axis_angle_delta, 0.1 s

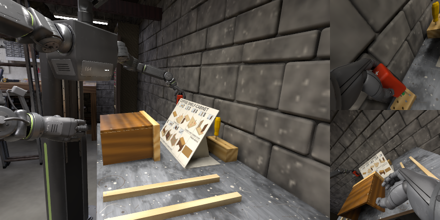R 283 -277 249, -47 85 -22, 88 45 -13, 30, tips 12 18 104, 18 61 105, 3 61 106, -10 62 102, -23 63 92. L 305 669 222, 4 -6 -100, -95 -32 -2, 36, tips 12 -16 104, 19 -66 105, 5 -64 105, -9 -36 47, -18 -35 43. Base. Camera 740 -671 406, -37 91 -19, 92 39 5

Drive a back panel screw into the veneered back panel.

right position: 0.0 0.0 0.0; rotation: 0.99 -0.16 -0.02 0.1; thumb: 0.0 0.0 0.0; index: 0.0 0.1 0.0; middle: 0.0 0.1 0.0; ring: 0.0 0.0 0.0; little: 0.0 0.0 0.0
left position: 0.0 0.0 -0.2; gripper: 2.2; thumb: 0.3 -3.3 -1.2; index: -0.1 1.5 -0.3; middle: 0.0 1.7 -0.5; ring: 0.0 0.0 0.0; little: 0.0 0.0 0.0
